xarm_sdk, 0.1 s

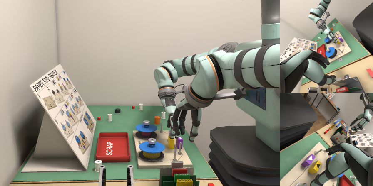R 334 -80 80, 0 0 -100, -1 100 0, 81, tips 12 -10 103, 20 89 104, 5 87 106. L 352 171 172, 0 0 -100, -35 94 0, 33, tips 13 -17 104, 18 -62 105, 3 -62 105. Base. Camera 530 802 438, -9 -97 -25, -100 8 3
right.set_servo_cartesian([334.1, -79.9, 80.0, 180.0, -0.2, -179.4])
right.set_gripper_position(850)
right.move_thumb(12.3, -10.1, 103.3)
right.move_index(19.6, 89.1, 104.3)
right.move_middle(5.2, 87.2, 105.8)
left.set_servo_cartesian([352.4, 171.3, 172.2, -179.9, 0.2, -159.7])
left.set_gripper_position(349)
left.move_thumb(13.1, -16.7, 104.3)
left.move_index(18.0, -62.3, 105.3)
left.move_middle(3.2, -62.5, 105.3)
base.move(0.0, 0.0, 0.0)

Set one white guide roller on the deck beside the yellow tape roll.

right.set_servo_cartesian([335.3, -82.2, 84.3, 180.0, -0.2, -179.7])
right.move_thumb(12.3, -5.8, 103.9)
right.move_index(19.8, 86.6, 105.0)
right.move_middle(5.6, 85.4, 105.2)
left.set_servo_cartesian([352.2, 171.2, 172.2, -179.9, 0.2, -159.7])
left.set_gripper_position(348)
left.move_thumb(13.2, -16.6, 104.3)
left.move_index(18.0, -62.4, 105.2)
left.move_middle(3.3, -62.6, 105.3)
base.move(0.0, -0.2, 0.0)
